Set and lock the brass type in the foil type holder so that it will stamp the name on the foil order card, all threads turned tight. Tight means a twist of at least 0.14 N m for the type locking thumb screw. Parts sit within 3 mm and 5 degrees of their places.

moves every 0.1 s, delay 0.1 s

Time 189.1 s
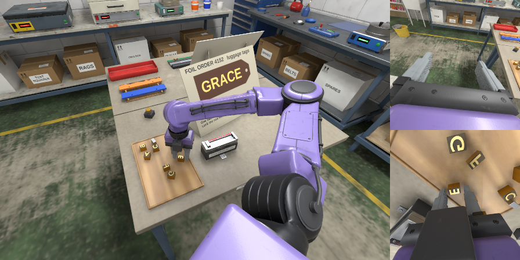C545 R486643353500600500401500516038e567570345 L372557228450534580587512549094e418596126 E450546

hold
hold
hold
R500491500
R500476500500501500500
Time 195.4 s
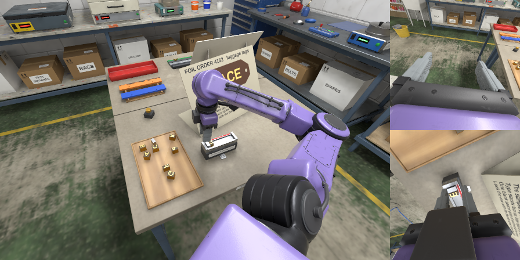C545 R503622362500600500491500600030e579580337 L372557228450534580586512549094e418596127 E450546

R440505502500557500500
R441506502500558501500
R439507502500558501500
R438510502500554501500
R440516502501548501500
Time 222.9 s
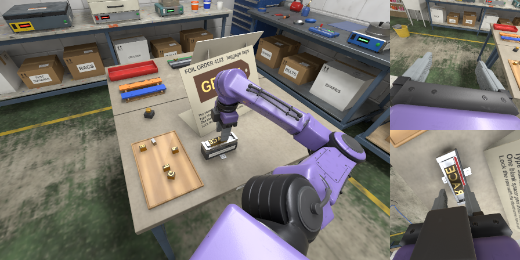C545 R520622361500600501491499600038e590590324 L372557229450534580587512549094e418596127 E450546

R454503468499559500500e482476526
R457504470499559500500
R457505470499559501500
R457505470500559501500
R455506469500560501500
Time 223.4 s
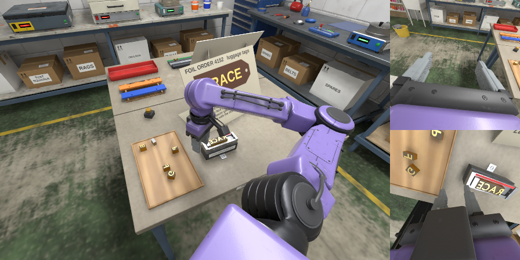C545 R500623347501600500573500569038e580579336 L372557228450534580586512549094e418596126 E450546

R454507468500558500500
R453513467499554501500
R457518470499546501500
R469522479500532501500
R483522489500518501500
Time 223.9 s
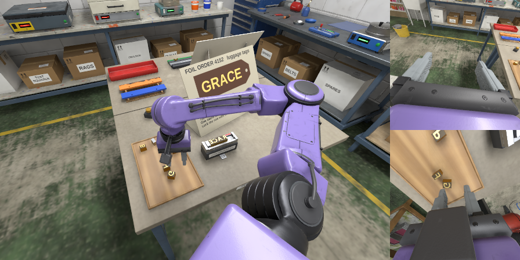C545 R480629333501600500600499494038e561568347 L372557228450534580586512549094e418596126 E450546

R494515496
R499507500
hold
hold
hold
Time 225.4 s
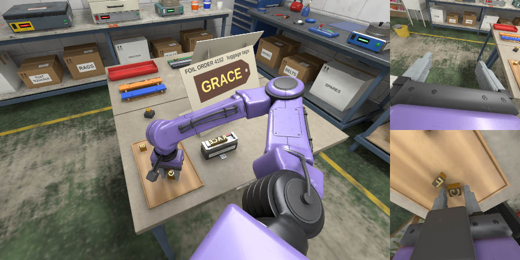C545 R477643332500600500599500485038e558570349 L372557228450534580587512549094e418596126 E450546

hold
hold
hold
R500497500
R500484500500499500500
R502467501500495500500e508498497
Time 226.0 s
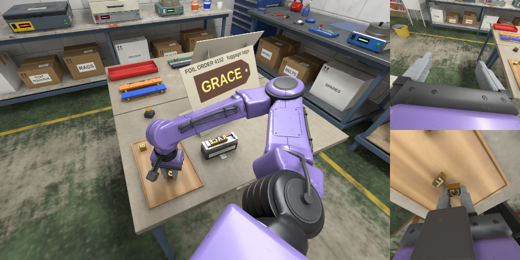C545 R477642332500600500599500486024e558570348 L372557228450534580587512549094e418596126 E450546

R510450506500481501500
R521443514500465500500
R536451524500451500500
R548466532501442500500
R554483536501438500500
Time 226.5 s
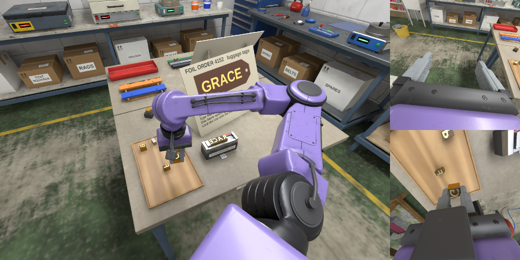C545 R488621339499600500593501538024e573573342 L372557229450534580587512549094e418596127 E450546

R555492537501437499500
R554497536501437499500
R554499536501436499500
R556501537501436499500
R559502539501438499500
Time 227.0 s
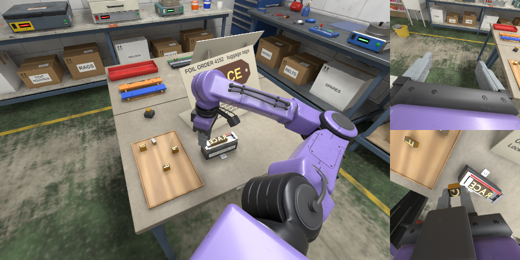C545 R512619355499600499521501598024e589587327 L372557228450534580587512549094e418596127 E450546

R559505540501444499500
R555509537501454499500e512521476
R541515527501469499500
R526518517501484499500
R512514508
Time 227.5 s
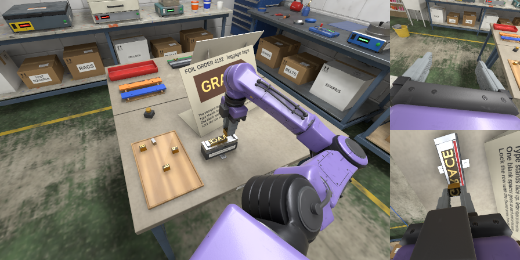C545 R533623369500600499460501592024e593597318 L372557228450534580587512549094e418596126 E450546

hold
hold
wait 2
R500501499
R500502499500499500500
R500503499
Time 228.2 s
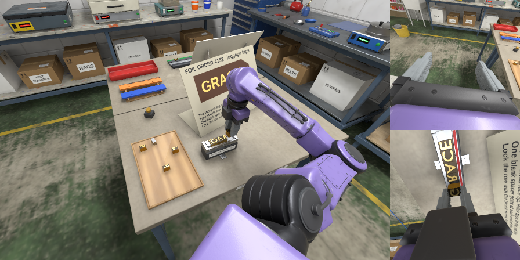C545 R534625369500600500459500591024e593599317 L372557228450534580587512549094e418596126 E450546

R500504500
R500506500
R500507500
R500507500
R500506500
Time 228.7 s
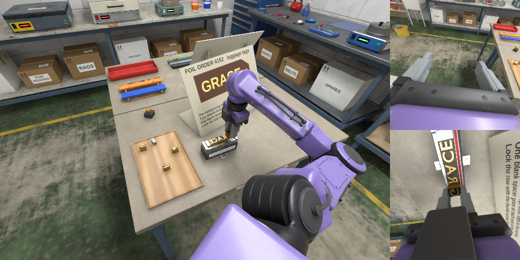C545 R534628369500600500458500591024e593601316 L372557228450534580587512549094e418596126 E450546

R500506500
R500507499
R500507500
R500505500
R499503500
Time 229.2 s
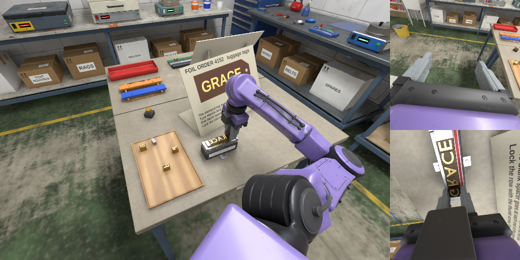C545 R534631369500600500458500591024e592602315 L372557228450534580587512549094e418596126 E450546

R498502499
R497501498
hold
hold
hold
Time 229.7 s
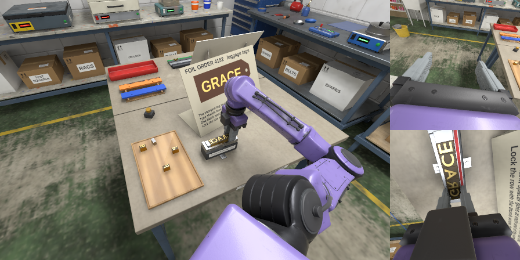C545 R533631369500600500458500591024e592602315 L372557228450534580587512549094e418596126 E450546

R499500499500500501514
hold
R499500500500500500500
hold
R499493500
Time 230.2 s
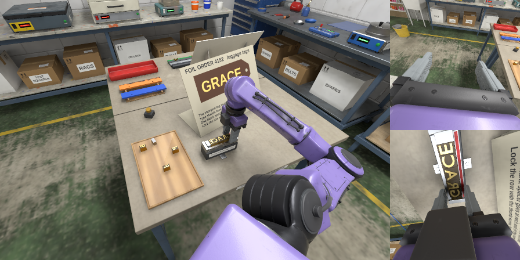C545 R533631369500600500458500591038e592602315 L372557228450534580587512549094e418596127 E450546

R498480500
R486471501500499500500
R464472502500498500500
R443481504500496500500
R431492505499495500500
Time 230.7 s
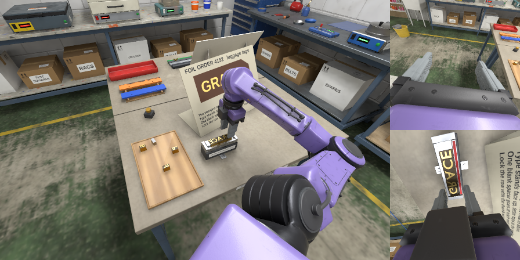C545 R525623370500600500457500590038e589592325 L372557229450534580587512549094e418596127 E450546

R427500505500494500500
R427504505500494501500
R427505505501493501500
R427504506501493501500
R427505506501493501500
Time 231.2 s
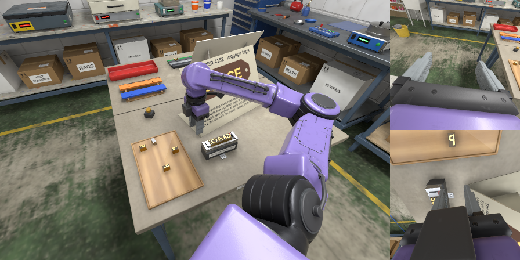C545 R494623372501600499449501586038e569569344 L372557228450534580586512549094e418596126 E450546

R426506506500494502500
R429510505500494502500e433478515
R434514504501495502500
R449520503
R467523503501498502500
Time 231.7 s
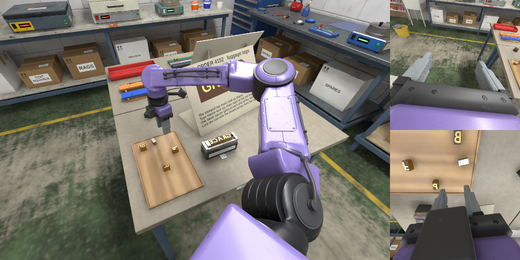C545 R463627374501600499441502581038e540558350 L372557228450534580586512549094e418596126 E450546

R485520502
R496512502
R500505501
hold
hold
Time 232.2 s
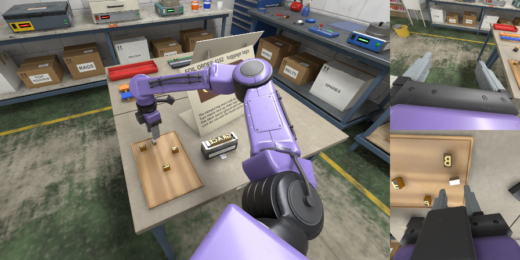C545 R457633374500600500440500580038e535560351 L372557228450534580587512549094e418596126 E450546

hold
R501509501
R502518502500501500500
R502524501
R500521501
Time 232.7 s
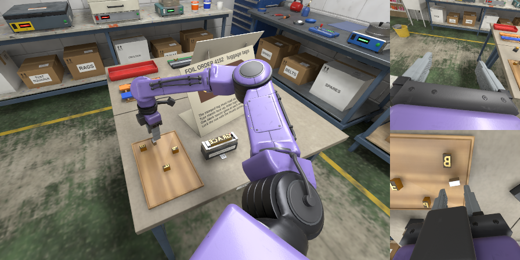C545 R457637375500600500441500581038e535561351 L372557228450534580587512549094e418596127 E450546

R500515500
R500508500
hold
hold
hold
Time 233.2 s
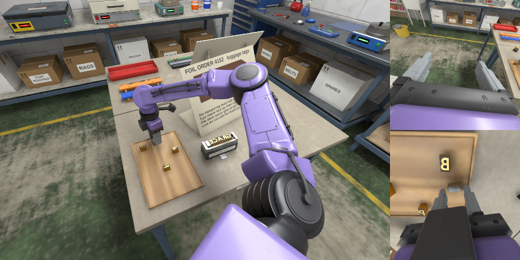C545 R457642375500600500441500581038e534562352 L372557228450534580587512549094e418596126 E450546

R500500500500500500462
hold
hold
hold
R500497500
R500486500
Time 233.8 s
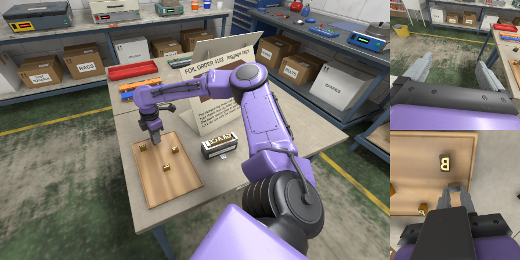C545 R457642375500600500441500581024e534562351 L372557228450534580587512549094e418596126 E450546

R502471500e507491498
R509454499500501500500e516488497
R520444499500502500500e527486495
R538449498500504499500e543491493
R555463498500505499500e556502491
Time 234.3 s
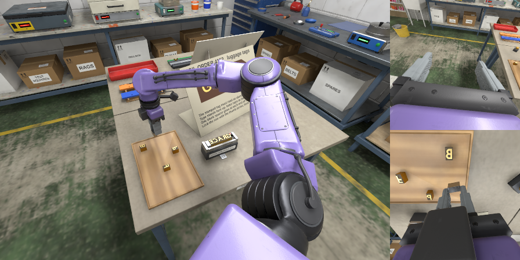C545 R463624374499600501443499582024e544558350 L372557229450534580587512549094e418596127 E450546

R568480497499505499500e565517488
R573490497499505499500e566529484
R575497497499506499500e564542479
R574499497499506499500
R574501497499506499500
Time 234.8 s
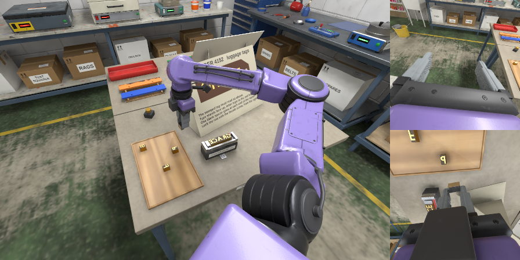C545 R494618373499600500450499587024e573572342 L372557228451534580587512549094e418596126 E450546

R574501497499506498500
R574502497500505498500
R574503497500505498500
R569506497500504498500e530526458
R562510498499504498500e528511460
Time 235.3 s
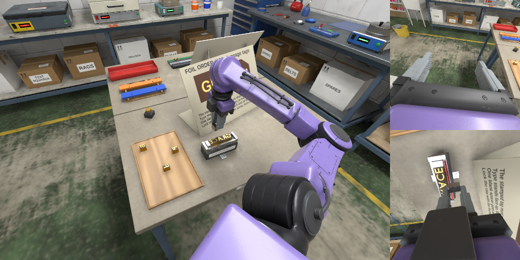C545 R526619372499600501457499590024e589595324 L372557228450534580587512549094e418596126 E450546

R544515498
R527517499500501499500
R511513500
R504507500
hold
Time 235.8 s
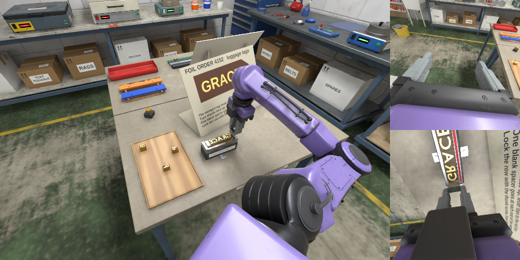C545 R538625372500600500459500591024e594598315 L372557228450534580587512549094e418596126 E450546

hold
hold
hold
R500501500
R500502500
R500504500
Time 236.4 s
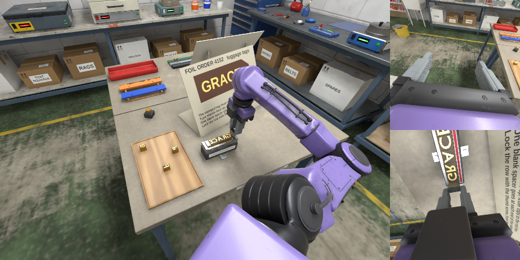C545 R539625372500600500459500591024e594598315 L372557228450534580587512549094e418596126 E450546

R500505500
R499506499
R498505498
R498505499
R499506499
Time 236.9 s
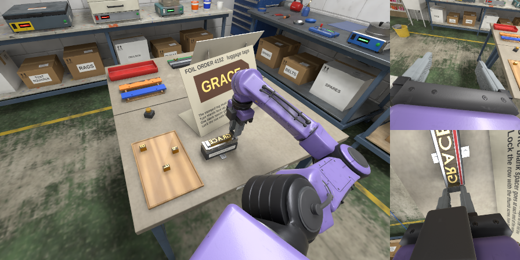C545 R538627371500600500459500591024e594600314 L372557228450534580587512549094e418596126 E450546

R499507500
R499507500
R499506500
R499506499
R500505499
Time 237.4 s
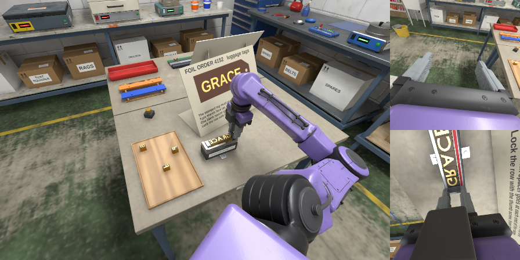C545 R538630371500600500459500591024e594601314 L372557228450534580587512549094e418596126 E450546

hold
hold
R499501500499500500520
hold
hold
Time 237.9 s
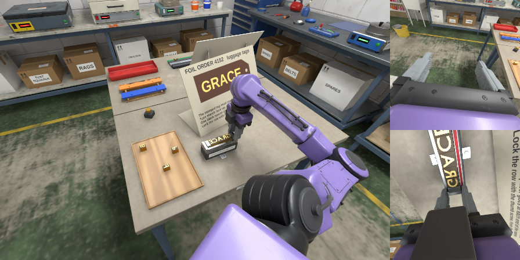C545 R538631371500600500459500591044e594602314 L372557228450534580587512549094e418596127 E450546

hold
hold
R499491500500501500500
R496478500500502501500
R480470500500506502500
R457472499499512504500
